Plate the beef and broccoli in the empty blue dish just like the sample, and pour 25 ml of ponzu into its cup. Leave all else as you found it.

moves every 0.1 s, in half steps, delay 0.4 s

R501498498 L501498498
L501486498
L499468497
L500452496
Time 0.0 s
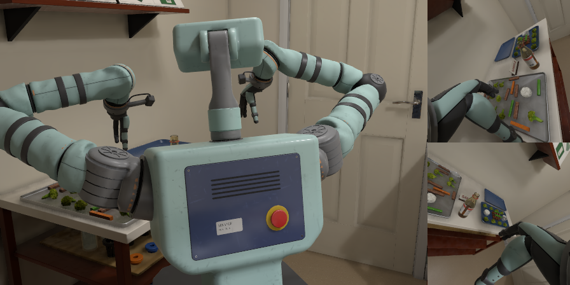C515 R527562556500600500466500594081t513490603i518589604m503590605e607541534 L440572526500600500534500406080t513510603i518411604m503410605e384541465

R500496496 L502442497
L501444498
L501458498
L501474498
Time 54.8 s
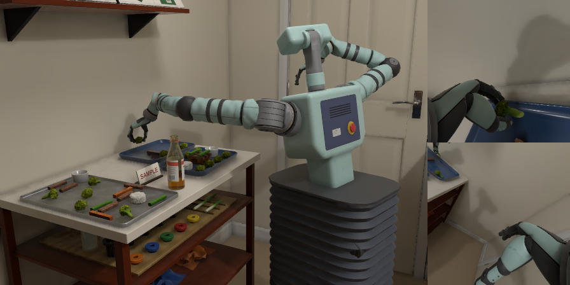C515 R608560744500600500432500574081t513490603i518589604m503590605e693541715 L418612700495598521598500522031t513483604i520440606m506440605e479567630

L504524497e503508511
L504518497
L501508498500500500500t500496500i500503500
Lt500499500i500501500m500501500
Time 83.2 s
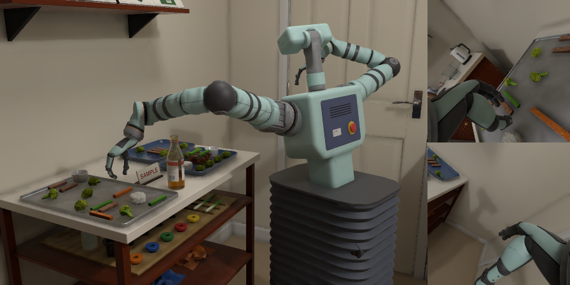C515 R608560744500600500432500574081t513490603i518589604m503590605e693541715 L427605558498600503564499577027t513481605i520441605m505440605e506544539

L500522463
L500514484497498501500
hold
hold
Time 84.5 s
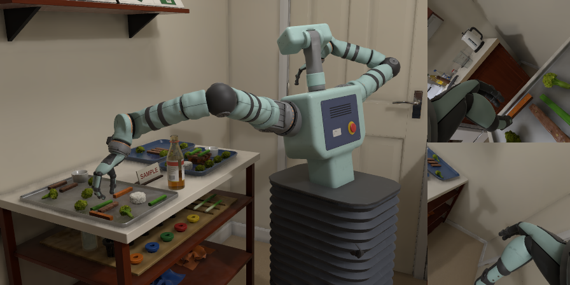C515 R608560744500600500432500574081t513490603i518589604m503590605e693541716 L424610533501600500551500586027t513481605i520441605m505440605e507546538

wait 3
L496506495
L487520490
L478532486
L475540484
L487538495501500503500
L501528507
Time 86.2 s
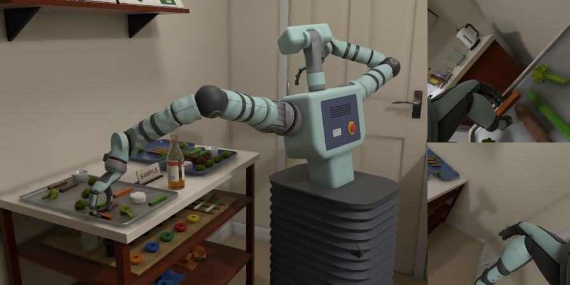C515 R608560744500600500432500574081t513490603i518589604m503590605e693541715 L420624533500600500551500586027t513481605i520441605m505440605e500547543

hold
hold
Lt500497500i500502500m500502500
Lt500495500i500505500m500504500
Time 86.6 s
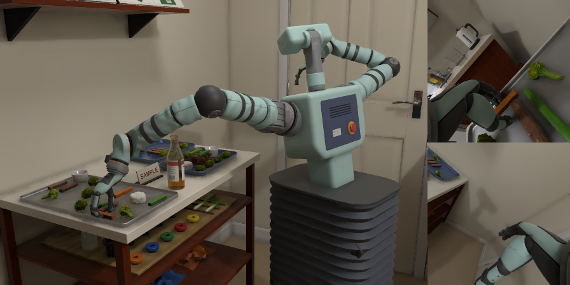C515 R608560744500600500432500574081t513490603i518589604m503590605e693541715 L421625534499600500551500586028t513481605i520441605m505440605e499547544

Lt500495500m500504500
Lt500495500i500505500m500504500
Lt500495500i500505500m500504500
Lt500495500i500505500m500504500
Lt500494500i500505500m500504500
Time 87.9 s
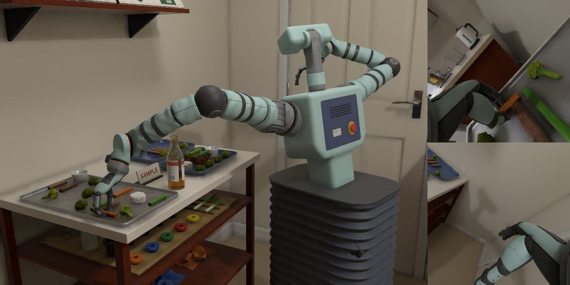C515 R608560744500600500432500574081t513490603i518589604m503590605e693541716 L421625534500600501551500586010t513473605i520451606m505451606e499547544

L501472498
L503444504
L507422529500506500500
L510414560500512500500e523496483
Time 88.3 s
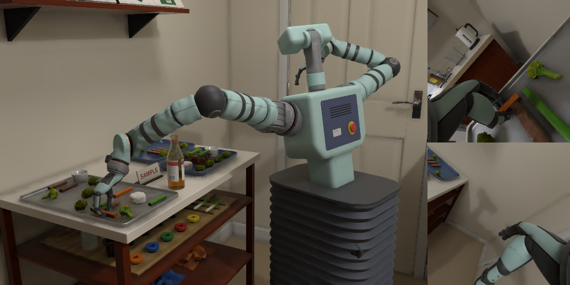C515 R608560744500600500432500574081t513490603i518589604m503590605e693541716 L421625534500600501551500586009t513473605i520451606m505450605e499547544

L516430591500520500500e516500488
L516454614500530500500e503500499
L517474626500536500500e492500507
L516488631501538498500e482502511
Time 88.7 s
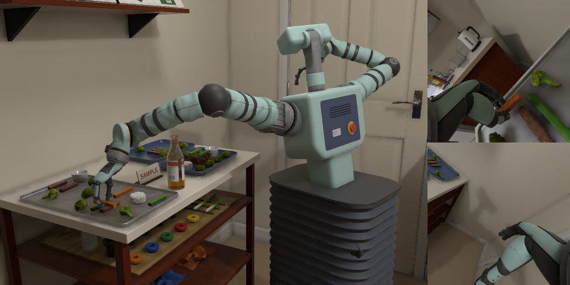C515 R608560744500600500432500574081t513490603i518589604m503590605e693541715 L421615537500600501552500585009t513472605i520451606m506450605e503546541

L518494632501540498500m500503499
L519496630501542498500
L519498630503542499500
L519498630502540501500
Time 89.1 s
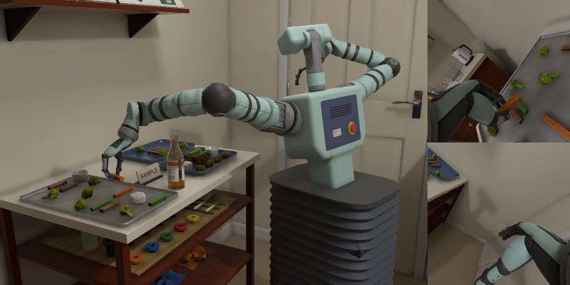C515 R608560744500600500432500574081t513490603i518589604m503590605e693541716 L425604561499600500569501573009t513472605i520451606m506450605e505546540

L519498630500540500500
L519498630501542498500
L519496630503542499500
L517496629502540501500
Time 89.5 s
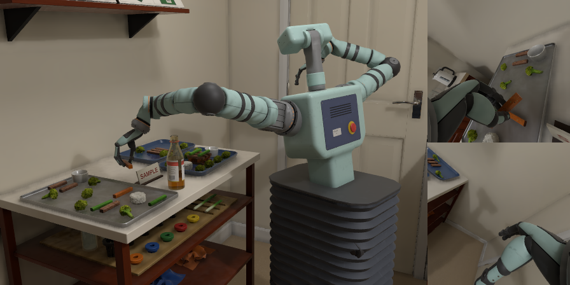C515 R608560744500600500432500574081t513490603i518589604m503590605e693541715 L428604589500600500588500548009t513472605i520451606m506450605e498546545

L518496627502540501500
L520496628503540499500
L518498627503540499500e464502581
L517496629502540501500
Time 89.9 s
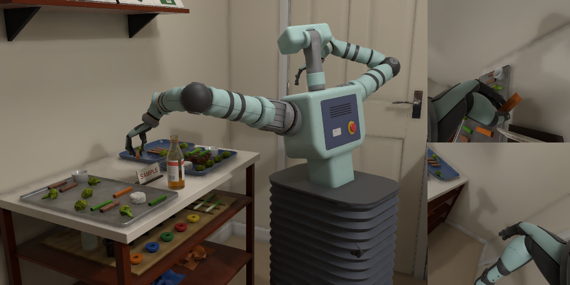C515 R608560744500600500432500574081t513490603i518589604m503590605e693541715 L432604619500600500598500519009t513472605i520451606m506450605e488547556

L517494629502540501500
L518496627502540501500
L517498626502538501500
L517498626502534501500
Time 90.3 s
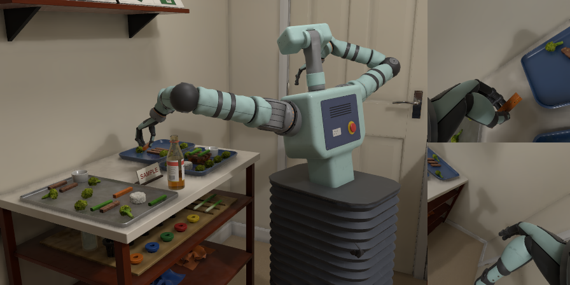C515 R608560744500600500432500574081t513490603i518589604m503590605e693541715 L436604647501600500599499488009t513472605i520451606m506450605e479548573

L516506614502526501500
L513518596502516501500
L508528559502508501500
L503532527
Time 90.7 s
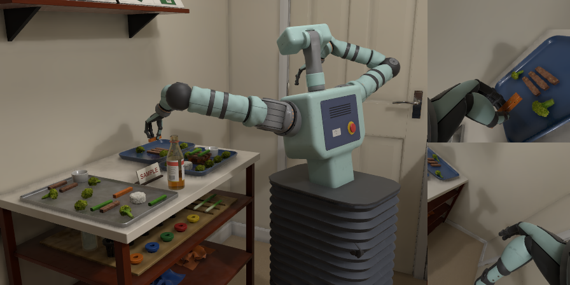C515 R608560744500600500432500574081t513490603i518589604m503590605e693541715 L440603676500600500591500459009t513472605i520451606m506450605e474550593

L501520507
hold
L500498496502500501500
hold
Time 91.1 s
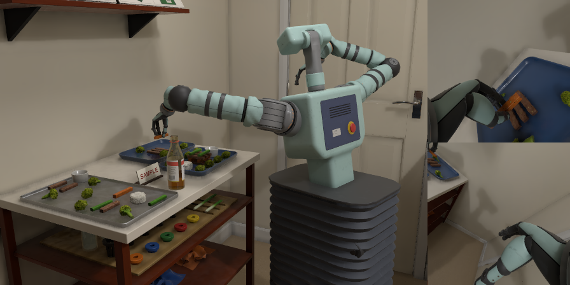C515 R608560745500600500432500574081t513490603i518589604m503590605e693541715 L443607697500600499585499447009t513472605i520451606m506450605e474555611

L501498498
hold
hold
L500496496
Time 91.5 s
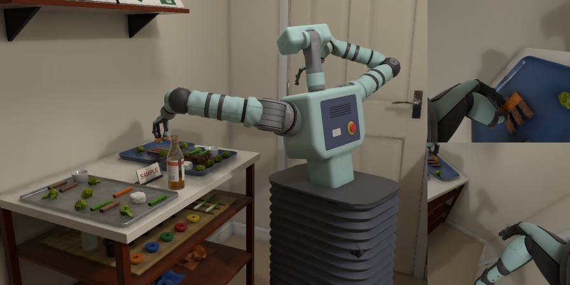C515 R608560744500600500432500574081t513490603i518589604m503590605e693541715 L443610698500600500585500447009t513472605i520451606m506450605e474557612

hold
hold
L499498497
hold
hold
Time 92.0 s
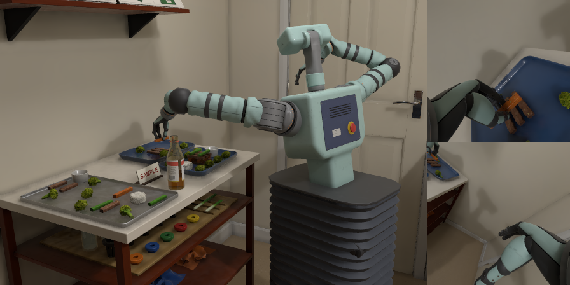C515 R608560744500600500432500574081t513490603i518589604m503590605e693541715 L443610698500600501585500447009t513472605i520451606m506450605e474557612

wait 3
L501506498
L501516498
L501524498
L501530498
L502530497
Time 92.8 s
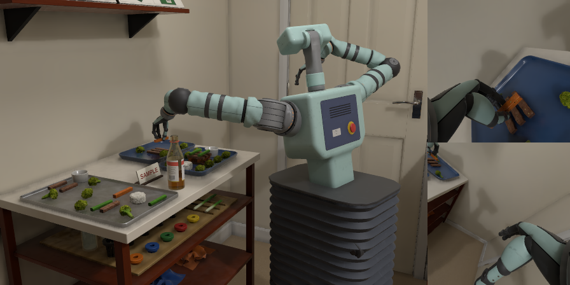C515 R608560744500600500432500574081t513490603i518589604m503590605e693541715 L443611698500600501585500447009t513472605i520451606m506450605e474557612

L502524497
L501516498
L501510498t500496499i500503499m499502499
Lt500499500i500501500m500501500
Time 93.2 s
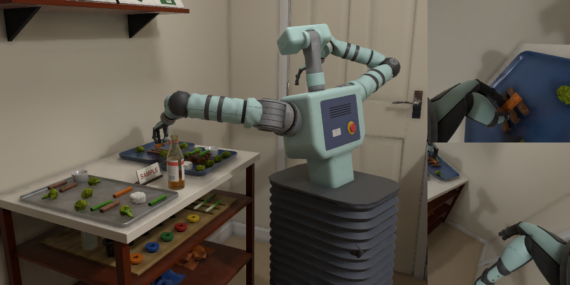C515 R608560744500600500432500574081t513490603i518589604m503590605e693541715 L443617698500600500585500447009t513472605i520451606m506450605e474560612

Lt500501500i500499500m500499500
Lt500501500i500498500m500498500
Lt500502500i500498500m500498500
Lt500502500i500497500m500497500
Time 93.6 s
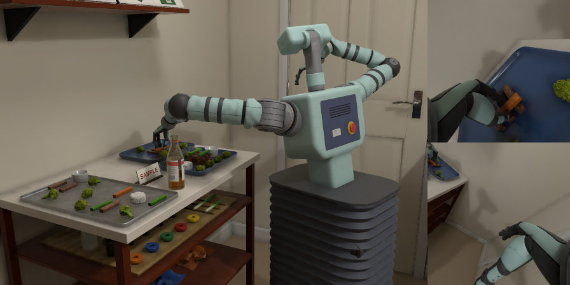C515 R608560744500600500432500574081t513490603i518589604m503590605e693541715 L443621698500600500585500447010t513473605i520451606m505450605e473562613

L501498498t500503500i500495500m500496500
hold
hold
hold
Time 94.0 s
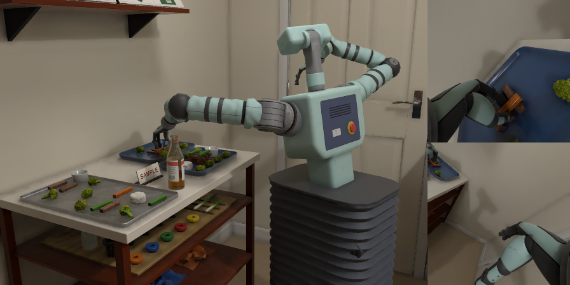C515 R608560744500600500432500574081t513490603i518589604m503590605e693541715 L443621698500600501585500447014t512475605i520449606m505448605e473562613

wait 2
L502470497e503480504
L499444490
L496430459
L491430422t501501500i500499500m500498500
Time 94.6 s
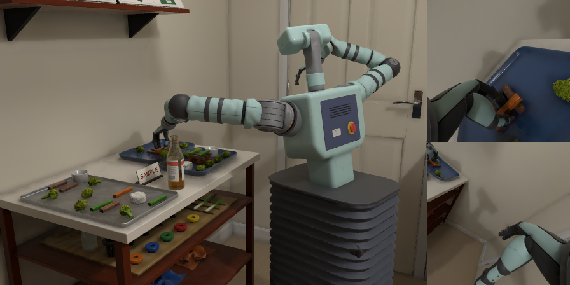C515 R608560744500600500432500574081t513490603i518589604m503590605e693541715 L443621698500600501585500447020t512477605i520444606m505445605e473562613

L486448394500498500500t501504500i500496500m500496500
L482474376
L482490368499498497500
L482496368t500501500
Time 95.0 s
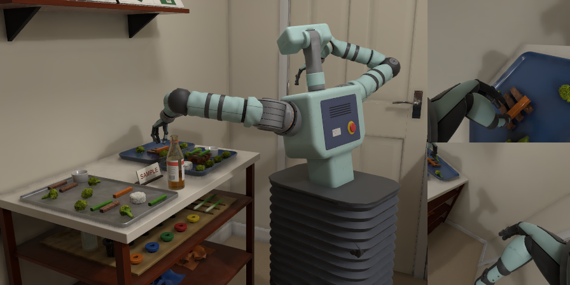C515 R608560745500600500432500574081t513490603i518589604m503590605e693541715 L442612695500600501585501447020t512477605i520444606m505444605e473556608

L482498368498498499500
L482498368
L482498368498498499500
L482498368
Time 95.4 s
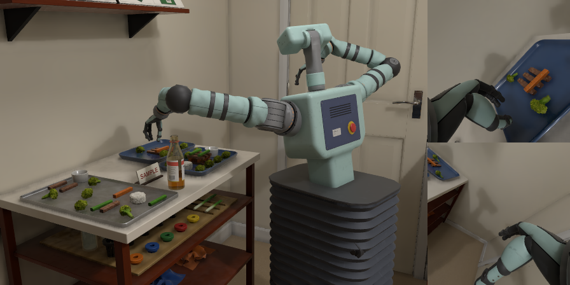C515 R608560744500600500432500574081t513490603i518589604m503590605e693541715 L438605669500600501585501448027t513481605i520440606m506441605e475551584

L484498369498498499500
L484498369
L483498371500498500500
L482496373500498500500e554496452
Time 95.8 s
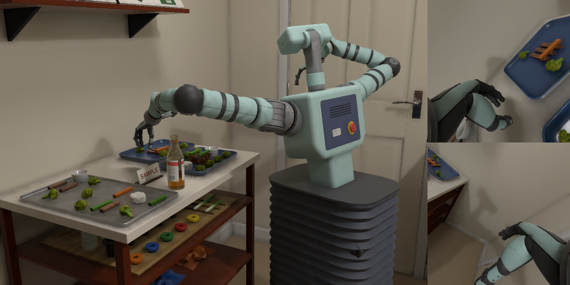C515 R608560744500600500432500574081t513490603i518589604m503590605e693541715 L434605640500600501586501449028t513481605i520440606m506441605e485548561

L483496371498498499500
L483498374498498499500
L484502381
L486508398
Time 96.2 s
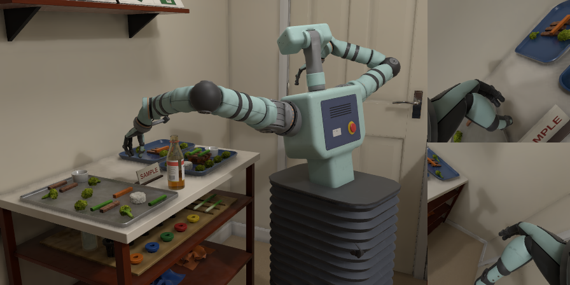C515 R608560744500600500432500574081t513490603i518589604m503590605e693541715 L430605611500600501587501450028t513481605i520440606m506441605e498544546

L491518431
L496522461
L500514484
hold
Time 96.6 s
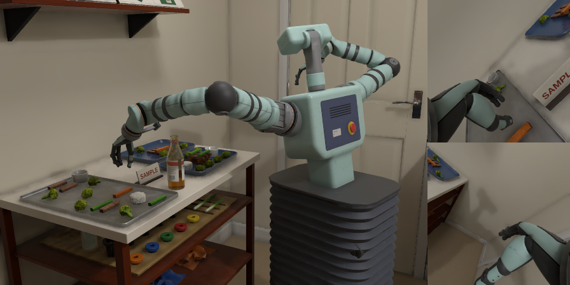C515 R608560744500600500432500574081t513490603i518589604m503590605e693541716 L425605584500600501587500451028t513481605i520440606m506441605e508545538

hold
hold
hold
hold
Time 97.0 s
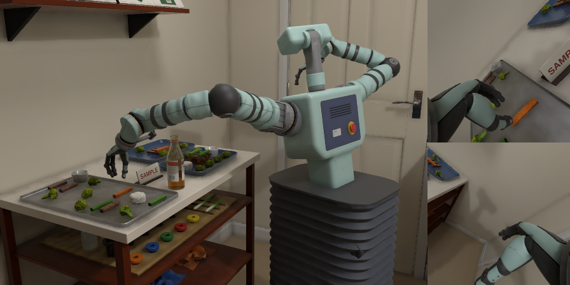C515 R608560744500600500432500574081t513490603i518589604m503590605e693541716 L424610573500600501587500451028t513481605i520440606m506441605e509546537

L503496502
hold
hold
hold
hold
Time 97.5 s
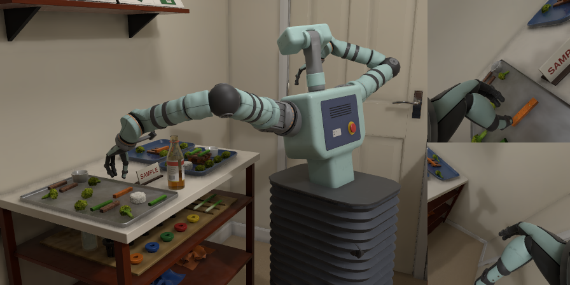C515 R608560744500600500432500574081t513490603i518589604m503590605e693541716 L424610573500600500587500451028t513481605i520440606m506441605e509546537

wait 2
L506512506
L509530512
L508546514e488508505
L508554511
L506544506
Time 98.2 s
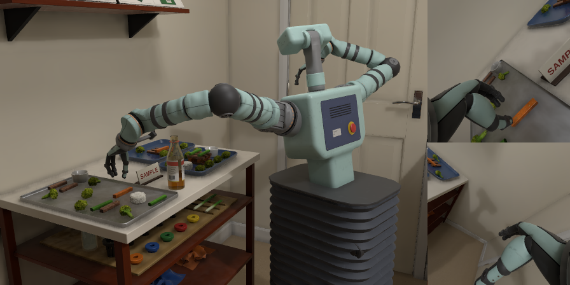C515 R608560744500600500432500574081t513490603i518589604m503590605e693541716 L424610574500600500587500451028t513481605i520440606m506441605e509546537

L503530502
L503514499
hold
hold
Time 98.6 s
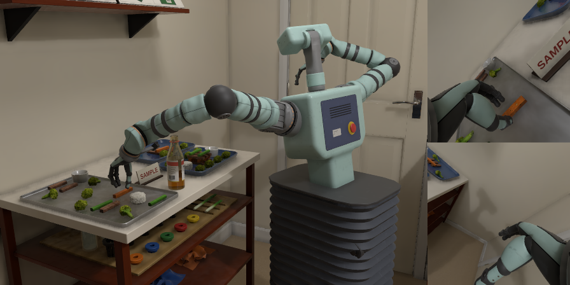C515 R608560744500600500432500574081t513490603i518589604m503590605e693541716 L425621577500600500587500451028t513481605i520440606m506441605e507547538

hold
L501500498
L501502498
L502502501
L502504501
